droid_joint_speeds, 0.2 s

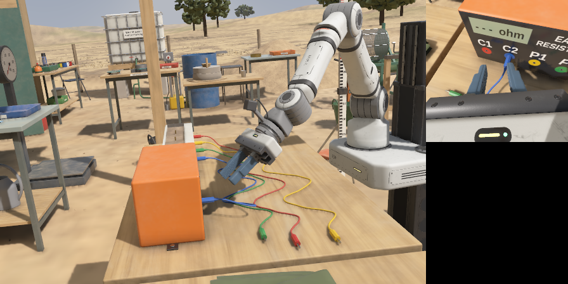R joints -40 39 88 -82 22 -83, 695 425 107, 79 17 -59, 23 -97 2, 33. Torso joints 370. Camera 898 1251 431, -19 -94 -27, -97 22 -8

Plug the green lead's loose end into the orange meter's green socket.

[0.10, -0.25, 0.31, -0.15, -0.64, -0.32, 0.70, 0.000]
